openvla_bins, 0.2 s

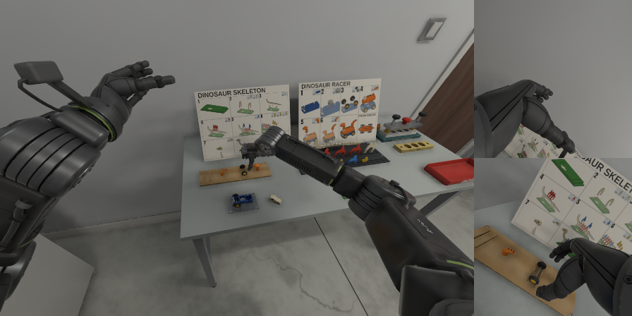R 41 17 721, -19 75 63, -19 -66 73, 56, tips 13 5 104, 20 74 106, 6 74 105, -8 34 55, -18 33 50. L -143 -149 320, 74 -53 42, 67 49 -56, 81, tips 13 10 103, 18 -89 104, 3 -89 105, -11 -90 102, -24 -88 86. Base. Camera 576, 0 -73 -68

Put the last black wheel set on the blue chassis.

129 126 133 128 128 127 179 128 128 128 128 128 128 128 128 128 128 128 128 128 128 128 128 128 128 128 128 128 255 128 128 128 128 128 128 128 128 128 128 128 128 128 128 128 128 128 128
